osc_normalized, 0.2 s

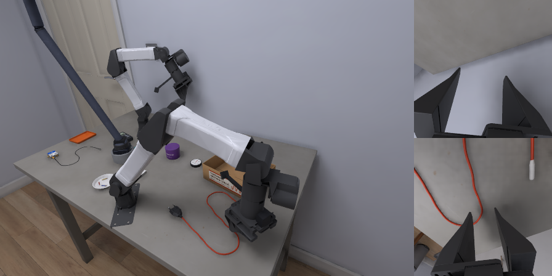R 405 -488 34, -7 0 -100, 89 46 -6, 39. L 298 240 175, 46 -16 -88, -2 98 -19, 75. Camera 289 -919 558, 9 87 -48, 99 -14 -5

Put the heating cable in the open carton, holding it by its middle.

[0.001, -0.002, -0.096, -0.002, -0.004, -0.002, -0.04, 0.000, 0.000, 0.000, 0.000, 0.000, 0.000, -1.00]
